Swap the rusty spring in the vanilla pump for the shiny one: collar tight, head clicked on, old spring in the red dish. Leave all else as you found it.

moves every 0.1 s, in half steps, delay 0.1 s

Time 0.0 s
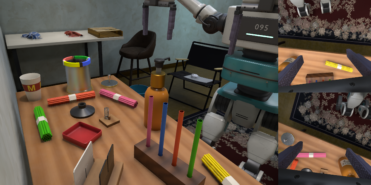C526 R521543484500600500573500431128e540489556 L586541396500600500573500431128e658486378

hold
B504500500
B515500500
B530500500
B544500500
B553500499
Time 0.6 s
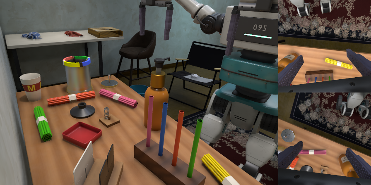C526 R515543478500600500573500431128e536489551 L580541390500600500573500431128e653486373

B558500499
B557500499
B553500500
B544500500
B531500500
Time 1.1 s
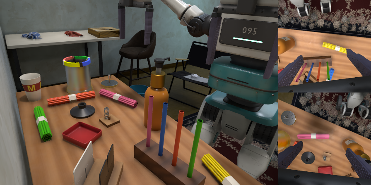C526 R494543456500600500573500431128e515489529 L559541368500600500573500431128e633486351

B516500500
hold
hold
hold
hold
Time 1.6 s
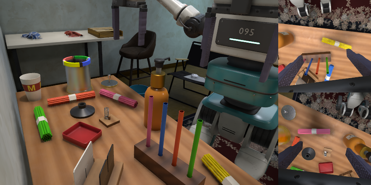C526 R490543452500600500573500431128e509489523 L555541364500600500573500431128e627486345

hold
hold
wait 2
R498500501500502500500
R497500503498506501500
R495498505496510501500
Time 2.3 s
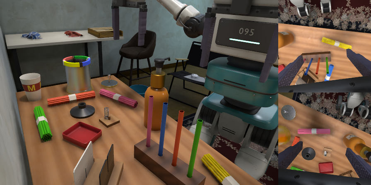C526 R490543452500600500572500431128e510489523 L555541363500600500573500431128e627486345

R494498508496514501500
R492498510496518499500
R489498511494522500500e508510521
R487498514492526500500e509512525
R489498513490530501500e507520527
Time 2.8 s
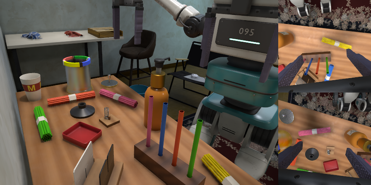C526 R488543454499600495561497421128e510491527 L555541363500600500573500431128e627486345

R489500513489532499500e507524527
R487500514489534497500e507526527
R487500512487538497500e505530528
R488504509486540495500e504534528
R489506507485540492500e502536524
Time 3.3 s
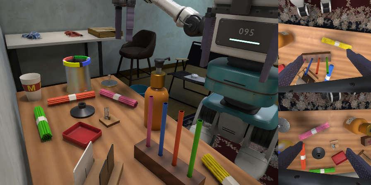C526 R484542458498599484533486407128e512498535 L555541363500600500573500431128e627486345

R488506503483542490500e502542522
R489506499483542490500
R492508492482542488500
R494508485484542486500
R499508480483544482500
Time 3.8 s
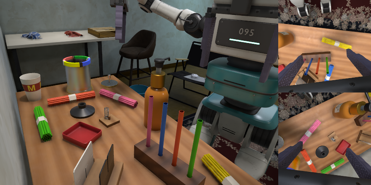C526 R481544458498595470493469405128e512511540 L555541363500600500573500431128e627486345

R501508473482544478500e488550501
R505508465482544474500e481550493
R512508459485544469500e474546482
R518506453488546464500e472542474
R526506449493546458500e470542467
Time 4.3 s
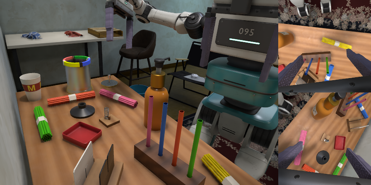C526 R482546450503589455448463423128e507524539 L555541363500600500573500431128e627486345

R531504448496544455500e469532463 Le500496500
R533502447502542454500e470520460 Le501498502
R538498448506542455500e470516460
R541498452511542456500e472512458
R544498455516540458500e473502455
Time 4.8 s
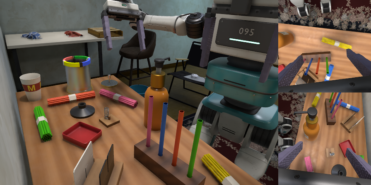C526 R491547435518584450412492454128e499532529 L555541363500600500573500431128e627486345

R544494455518540460500e472492452
R546492456521540463500e475486453
R545492461525540468500e476484449
R544490465528538472500e480476450 Le501496502
R542492470530540475500e484468450
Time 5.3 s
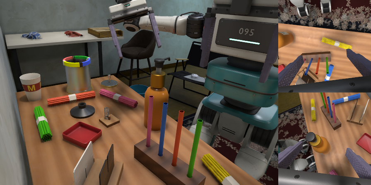C526 R503546424531585456405530492128e492530515 L555541363500600500573500431128e627486345

R538492473532542479500e488464456
R535490478531542483500e491462459
R532492481532542487500e495458460 Le499504496
R529494484531544492500e498456463
R525492487529546494500e503450466
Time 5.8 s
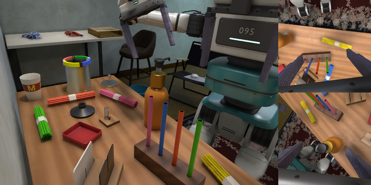C526 R514544417532590470418542538128e489520502 L555541364500600500573500431128e627485345

R521492492529546498500e506448469
R515492496527546501500e509450471
R512494497526544503500e510454475
R508494500522544504500e513454478
R506494500521544507500e516452483
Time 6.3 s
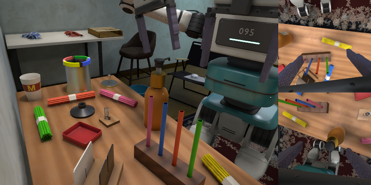C526 R519542415523596483444527578128e491506494 L555541363500600500573500431128e627486345

R503492503519542507500
R501492504517540508500e517460485
R499494502513538509500e518460491
R497494503511534509500
R497492505511530509500e517468493
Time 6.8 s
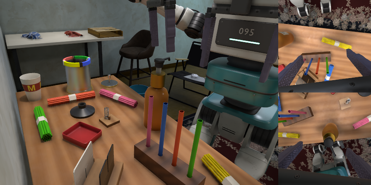C526 R519540415511599493478509597128e495495490 L555541363500600500573500431128e627486345

R495492505508528508500e517470495
R497494505506526509500e514476498
R497496503504522507500
R497496503504516505500
R497496503503512503500e508486500
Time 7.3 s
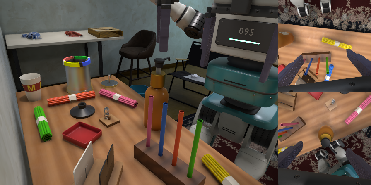C526 R519538416502600499503501600128e499488488 L555541363500600500573500431128e627486345

R497498503502508501500
hold
R500500500
hold
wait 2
R500514500501500502460 L494512510498508507500
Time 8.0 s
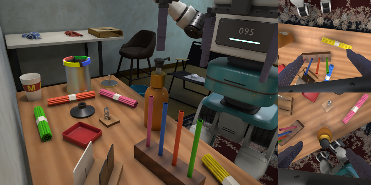C526 R518538417501600500510500600128e500486488 L555541363500600500573500431128e627486345

R500528500499500502460 L489524522496516516500
R502530499498500501460 L485534529495520520500
R500524500500500500500 L484538531496524524500
R500514500 L482540534496526524500
R500504500500500500461 L483538536496526524500
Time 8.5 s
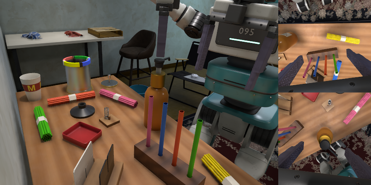C526 R518543417500600500510500600111e499488489 L552548369486599498561507421128e630488342

L483538538494526524500
L483538538495526526500
L483538536497526526500
L483538536496526524500e511518489
L483538538496526524500
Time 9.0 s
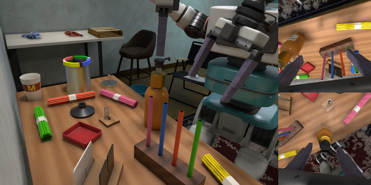C526 R518544417500600500510500600072e499488489 L547558379462593499537514408128e634494337

L483536538494524524500
L483536538494524524500
L483536538496526524500
L485536537497526526500
L486536539495526526500
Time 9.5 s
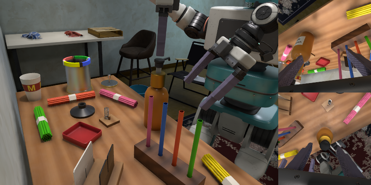C526 R518544417500600500510500600072e499488489 L542569389443582506511515402128e635501334

L486536539494526524500
L484536540494526524500
L486536539494526524500
L486536541497526526500
L486534541497526526500
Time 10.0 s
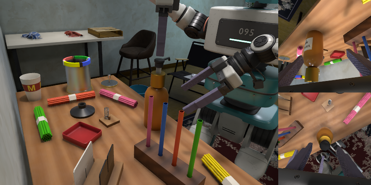C526 R518544417500600500510500600072e499488489 L539579400429568518483509402128e632515330

L488532539494524524500
L490526530495520520500
L493518521497514513500
L496510509498506507500
hold
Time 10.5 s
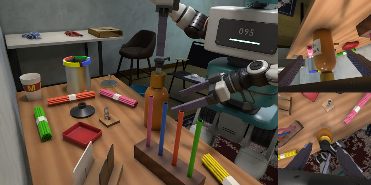C526 R518544417500600500510500600072e499488489 L536586409422554531463501407128e631532329

hold
hold
R501522502500494500500 L478514510e485538506
R501544502502488499500 L453528519502500501500e467558515
R498556501 L440536525e454556523
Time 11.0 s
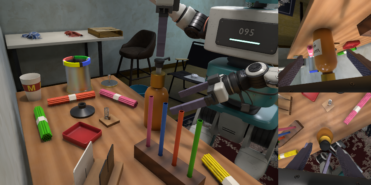C526 R518545417499600500508500600072e498489489 L534588411422553532462500407128e630536330

R500556500500496500500 L438538525e454554527
R502554499 L442538524500500500500e455550531
R500554500 L448534523e458538530
R498554501 L455530518
R500554500 L463526516
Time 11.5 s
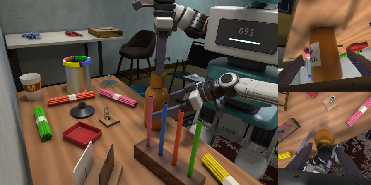C526 R518561417500600500504500600072e495494488 L518598417422553532462501407128e617549337

R500548500 L480516510
R500536500
R500520500
L500498500
hold
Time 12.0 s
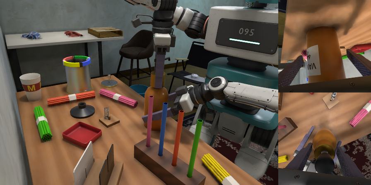C526 R518572417500600500504500600072e493499488 L513602419421553532462500407128e613552341

L500500500500500500460
L500500500500500500460
L500500500500500500460
L500500500500500500462
hold
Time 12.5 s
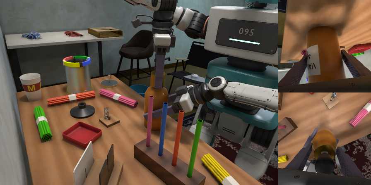C526 R518572417500600500504500600072e493499488 L513602419421553532462500407087e613552341

hold
hold
hold
R500500500500500500470 L500500500500500500490
hold
hold
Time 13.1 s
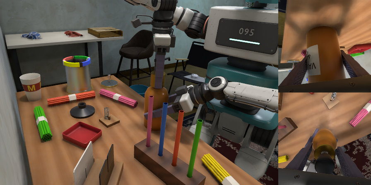C526 R518572417500600500504500600072e493499488 L513602419421553532462500407086e613552341

hold
hold
hold
R500500500500492500500
R500500500500478500500
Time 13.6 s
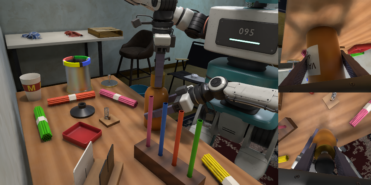C526 R518572417500600500503500600050e493499488 L513602419421553532462500407086e613552341

R500500500500450500500e499502502
R501500502500418500500
R500500500500400500500
R500500500500396500500
R500500500500396500500e494512502
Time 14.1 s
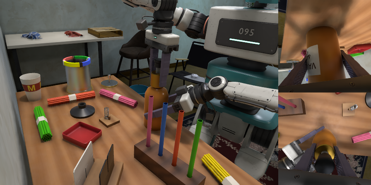C526 R518571417500600500443500582050e492501488 L513602419421553532463500407086e613552341

R500500500500396500500
R500500500500396500500
R500500500500396500500
R500500500500396500500e496510501
R500500500500396500500
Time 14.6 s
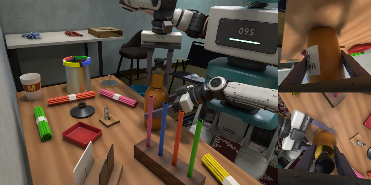C526 R518571417500600499400500499050e491505487 L513602419421553532462500407086e613553341

R500500500500396500500
R500500500500396500500
R500500500500396500500e498510499
R500500500500396500500
R500500500500396500500
